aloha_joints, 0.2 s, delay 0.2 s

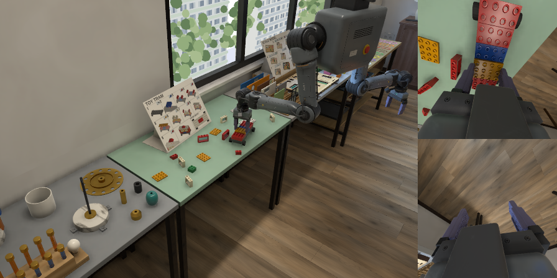R joints -2 -3 96 97 31 -95 -22, -53 -601 75, 0 0 -100, -97 26 0, 94. L joints -18 -7 19 111 -9 -92 -72, 307 333 69, 0 0 -100, -87 -50 0, 57. Torso joints 564. Base. Camera -960 1433 1080, 69 -48 -54, -57 -82 0
[-0.320, -0.123, 0.338, 1.943, -0.150, -1.600, -1.257, 0.60, -0.040, -0.055, 1.680, 1.700, 0.547, -1.662, -0.391, 1.00, 0.564, 0.000, 0.000, 0.000]

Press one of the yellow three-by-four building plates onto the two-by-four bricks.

[-0.340, -0.119, 0.326, 1.911, -0.149, -1.565, -1.246, 0.50, -0.046, -0.049, 1.682, 1.701, 0.546, -1.669, -0.391, 1.00, 0.562, 0.000, 0.000, 0.000]
